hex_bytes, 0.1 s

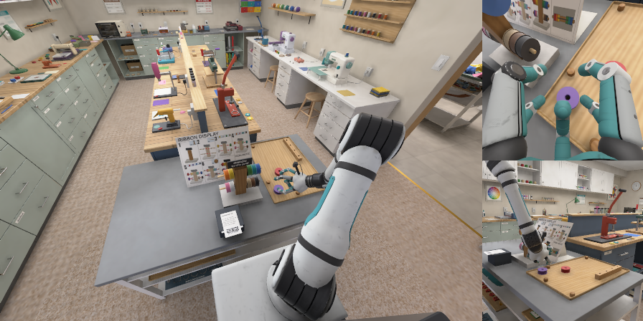R 224 752 569, -66 62 41, 70 71 5, 61, tips 0 -53 147, 50 -17 147, 24 33 147, 13 -17 94, -39 -12 147. Base. Camera 844, 0 71 70, 100 0 0

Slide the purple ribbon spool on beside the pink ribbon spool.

7F78338037E18177529DE800800800800800800800800800800800800800800800800800800
